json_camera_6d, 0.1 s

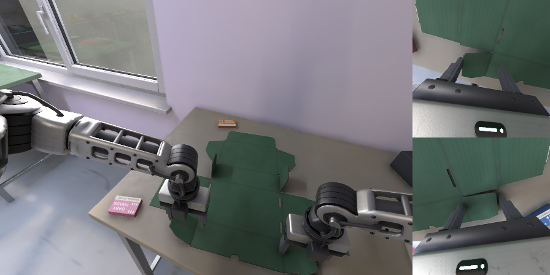R 231 282 471, 1 78 62, 97 15 -20, 76. L -51 216 512, -1 78 62, 97 16 -19, 77. Base. Camera 528, 0 -79 -62
{"right": {"position": [0.231, 0.282, 0.471], "rotation": [0.252, -0.602, 0.758, 0.968, 0.151, -0.202], "gripper": 0.076}, "left": {"position": [-0.051, 0.216, 0.512], "rotation": [0.248, -0.598, 0.762, 0.969, 0.163, -0.188], "gripper": 0.077}, "base": [0.000, 0.000, 0.000]}

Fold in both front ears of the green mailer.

{"right": {"position": [0.231, 0.286, 0.473], "rotation": [0.253, -0.600, 0.759, 0.967, 0.139, -0.213], "gripper": 0.076}, "left": {"position": [-0.028, 0.204, 0.496], "rotation": [0.248, -0.597, 0.763, 0.965, 0.083, -0.249], "gripper": 0.073}, "base": [0.000, 0.000, 0.000]}
